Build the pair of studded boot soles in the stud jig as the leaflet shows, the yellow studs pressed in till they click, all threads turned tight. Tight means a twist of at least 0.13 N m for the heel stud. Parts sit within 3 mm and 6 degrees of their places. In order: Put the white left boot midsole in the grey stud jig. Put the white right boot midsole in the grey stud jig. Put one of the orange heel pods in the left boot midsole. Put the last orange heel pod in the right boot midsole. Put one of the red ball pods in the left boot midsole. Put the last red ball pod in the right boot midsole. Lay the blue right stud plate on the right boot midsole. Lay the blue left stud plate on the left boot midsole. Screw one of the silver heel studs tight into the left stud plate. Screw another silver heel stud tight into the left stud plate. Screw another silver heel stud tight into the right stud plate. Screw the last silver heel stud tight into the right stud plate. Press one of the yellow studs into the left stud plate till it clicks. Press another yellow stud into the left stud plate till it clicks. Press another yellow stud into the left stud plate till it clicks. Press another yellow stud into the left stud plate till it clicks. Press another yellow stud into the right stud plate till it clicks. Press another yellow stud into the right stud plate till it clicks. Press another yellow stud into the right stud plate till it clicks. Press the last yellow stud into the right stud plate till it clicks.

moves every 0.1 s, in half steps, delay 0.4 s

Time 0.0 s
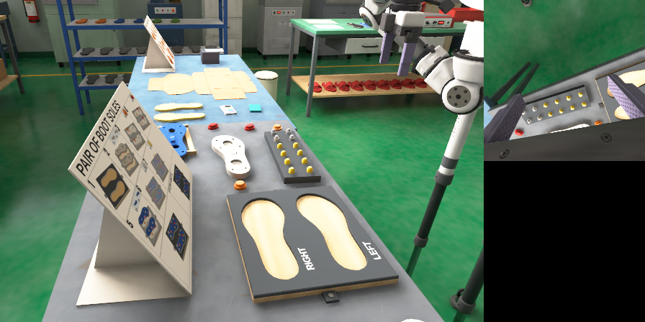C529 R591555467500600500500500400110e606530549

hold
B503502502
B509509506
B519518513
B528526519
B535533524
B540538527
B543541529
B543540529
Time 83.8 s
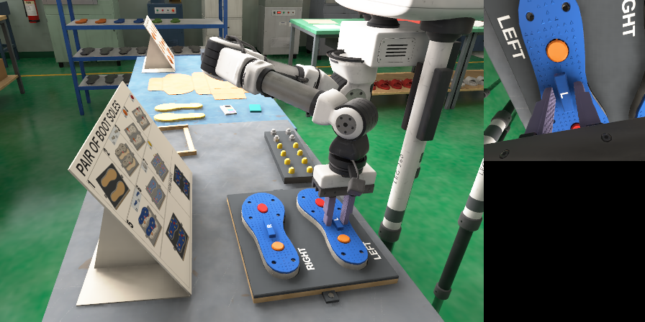C529 R551619400500600500402500482026e489550465

R500460500e498504501
R500478500e495514498
hold
hold
hold
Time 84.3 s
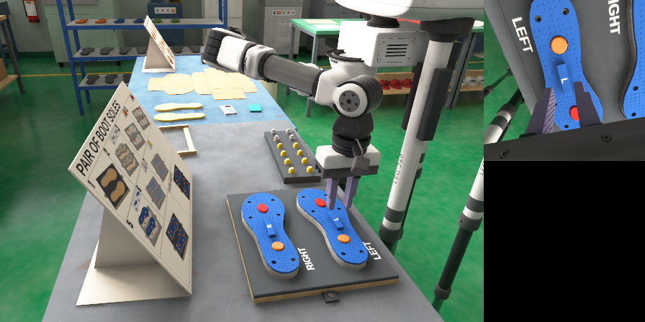C529 R551608400500600500402500482026e490546467

B497502499
B490506495
B479513489
B468520483
B458526478
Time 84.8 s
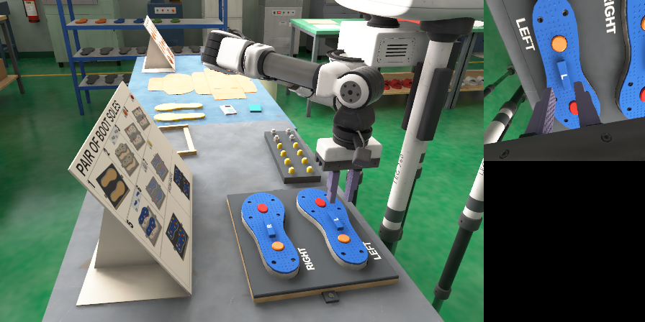C529 R551606400500600500402500482026e490547466

B450530474
B445533471
B443536470
B443536470
B444535470
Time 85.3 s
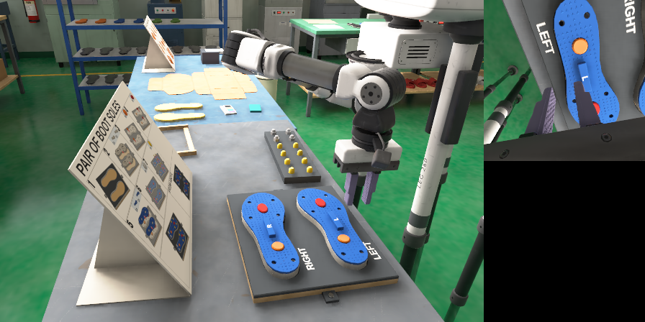C529 R563606398500600500401500489026e507547468

B448532472
B455528476
B464522481
B474516486
B485509492
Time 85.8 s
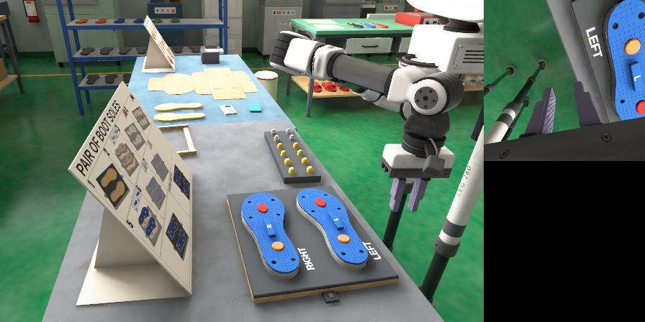C529 R584606393500600500400500499026e535547468

hold
hold
hold
hold
R502500499
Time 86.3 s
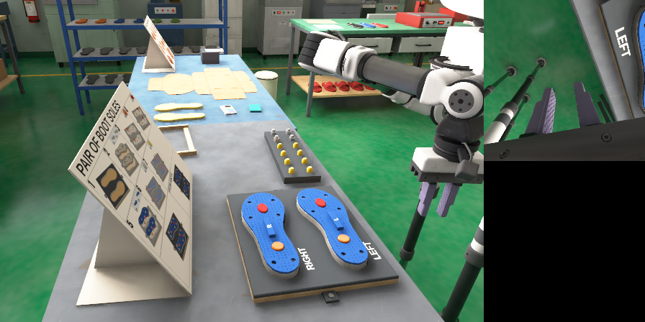C529 R593606390500600500400500504026e547547467

hold
hold
R492486511500496500500
R482472527500488500500
R462476554500476500500
R445492580500464500503
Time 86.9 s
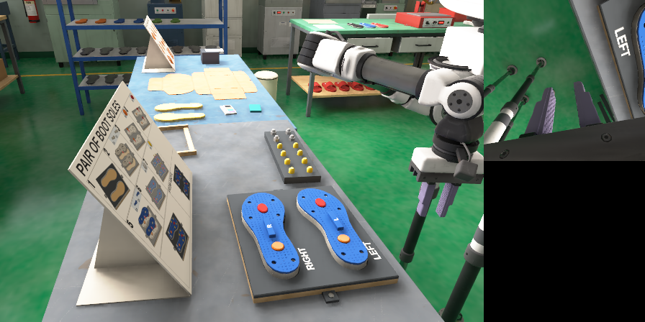C529 R593606390500600500400500503026e547547467

R432500595500458500500
R430500598500456500500
R431500597502456499500e527536625
R432502599502456499500e542522620
R434500603502454499500e556508622
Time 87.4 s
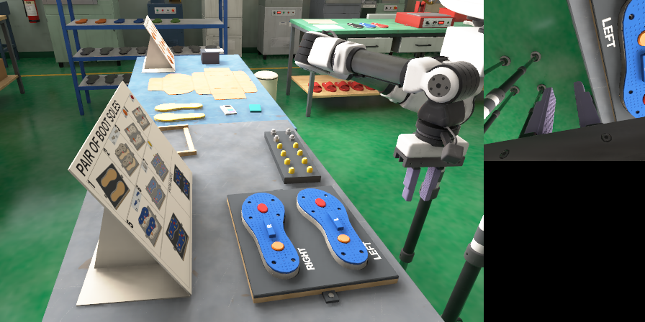C529 R584602402500600500401500484026e547552487

R437500604500454500500e567504616
R442500606501454502500e580490610
R447500607501456502500e582502601
R451500610502454499500e586502592
R455500610502454499500e588504582
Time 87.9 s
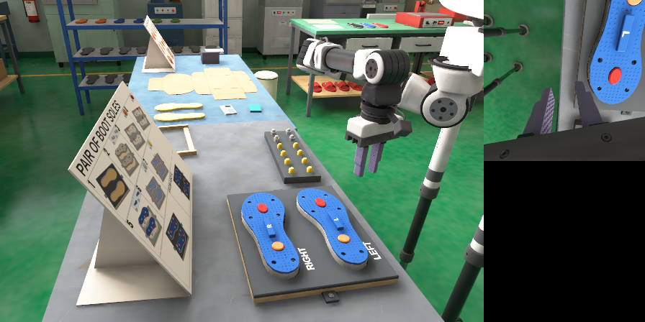C529 R567602427501600500415500447029e558558519

R461500612502454499500e595492574
R466500614500454500500e597494564
R471500616500454500500e603486557
R474500617501456502500e597498549
R478500617503456501500e594492539
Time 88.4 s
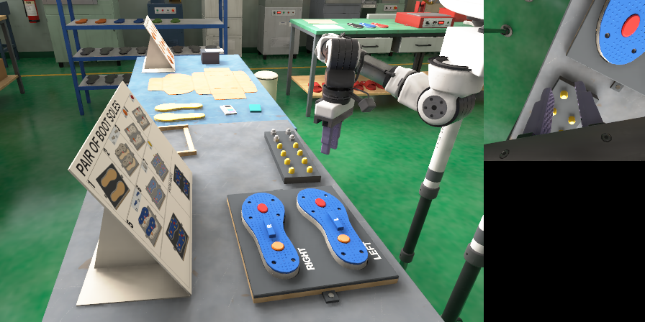C529 R554602455500600500442500418029e580559542

R481500618502454499500e586500532
R481502618502454499500e582492523
R480508616500456500500e569508520
R483534599500462500500e551530518
R487558579500470500500e536544516
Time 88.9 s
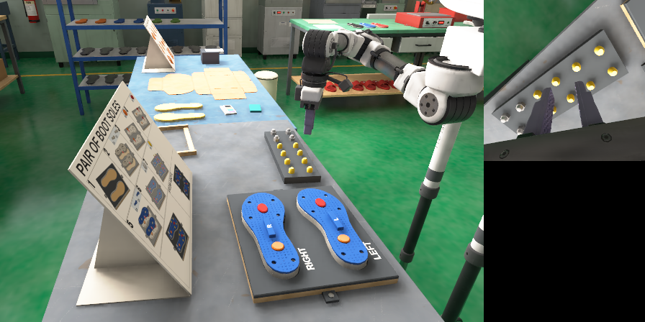C529 R547602484500600500478500403029e605557554

R491568546503482501500e518540509
R496558520
R501536502
R499514498500500500500
hold
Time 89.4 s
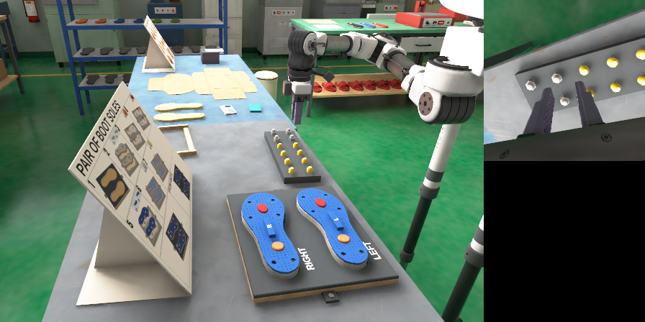C529 R542610509500600499510499401029e617564558

hold
hold
hold
hold
R498498501
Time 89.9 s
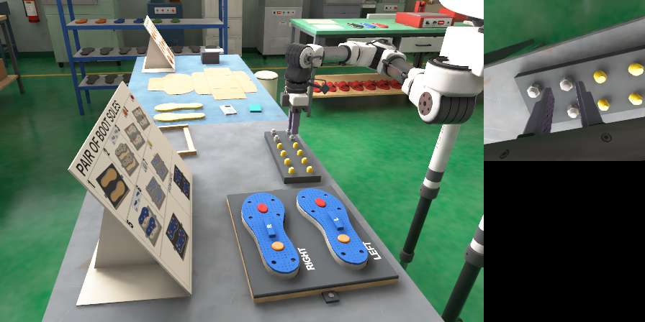C529 R542616510500600500512500401029e617567559

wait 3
R499516498
R498530496
R498534496
R501528497
R500516500
hold
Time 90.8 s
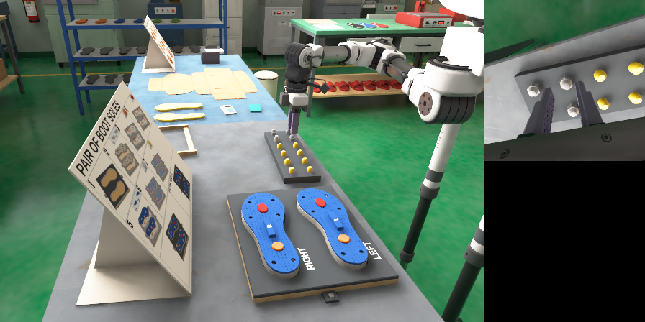C529 R542618510500600500512500401029e617568559

R500502500
R502500499500500500471
hold
R500500500
hold
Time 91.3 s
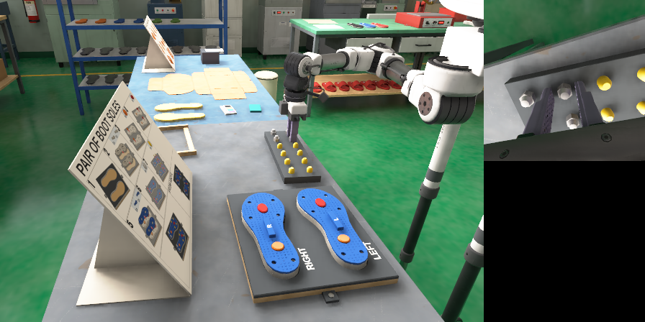C529 R542623509500600500512500401029e617570559

hold
hold
hold
hold
R500474500
R501446497
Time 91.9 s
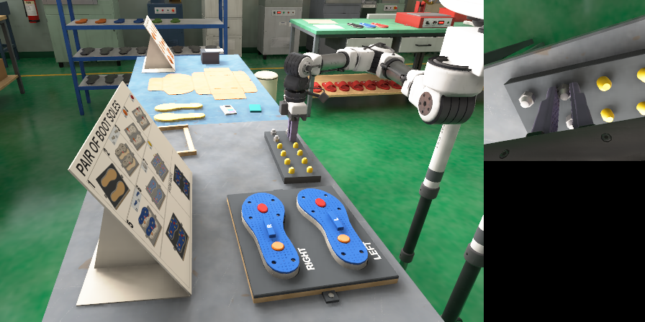C529 R542623509500600500512500401016e617570559

R500422478500494500500
R502418453500486500500
R503440419500478500500
R504472394500472500500
R506494378500466500500
R505500376499466498500
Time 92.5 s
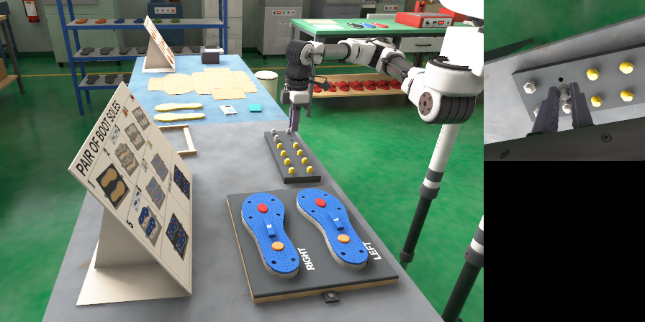C529 R542609505500600500516500401016e614563558

R507502375499466498500
R507502377498466501500
R507500377498466501500
R506500378498466501500
R505500376500466500500
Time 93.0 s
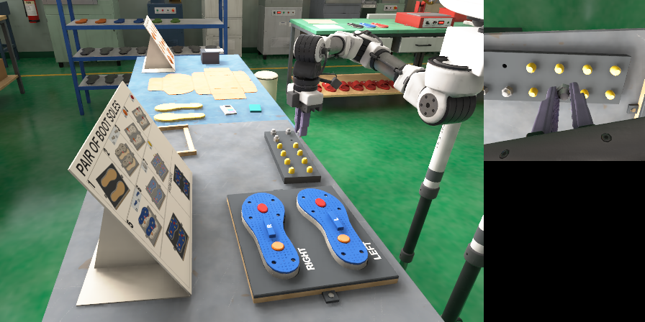C529 R543606476500600501542501409016e593558549

R505500376500466500500
R505500376498466501500e416484403
R506500378498466501500
R507500377498466501500
R507498375499466498500
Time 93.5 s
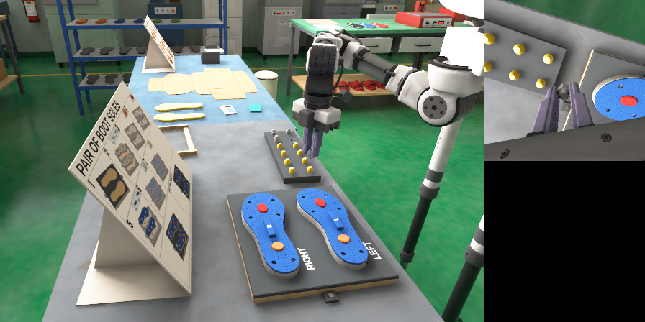C529 R545606444500600501568501426016e568555530

R505500376500466500500
R506500378498466501500
R507500377498466501500
R506500378498466501500
R505508382498468501500
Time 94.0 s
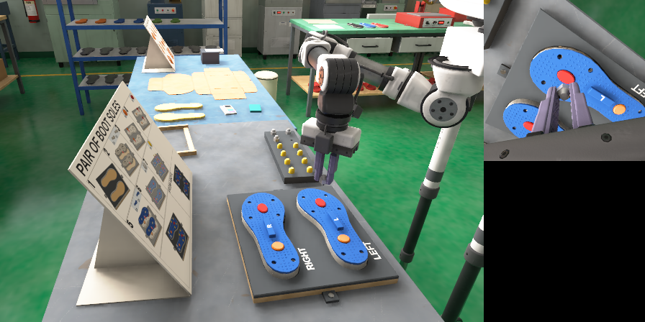C529 R547606413500600501587500450016e551553502

R506520393498470501500
R504536425498480501500
R501544460500488500500
R498532486
hold
